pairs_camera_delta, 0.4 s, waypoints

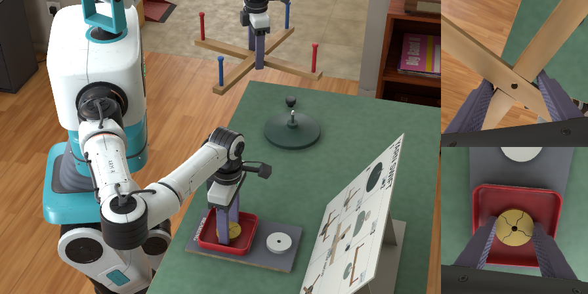R 19 192 1590, 3 77 63, -34 60 -72, 55. L 107 -265 2031, 3 77 64, 22 62 -76, 67. Base. Camera 1183, -3 -77 -63

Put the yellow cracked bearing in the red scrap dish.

R: position x=+0 y=+3 z=+2 rotation rx=+0.0 ry=+0.4 rz=+0.3 grip=+15 | L: position x=+0 y=-1 z=-1 grip=-10 | base forward=+0 left=+0 turn_left=+0.0
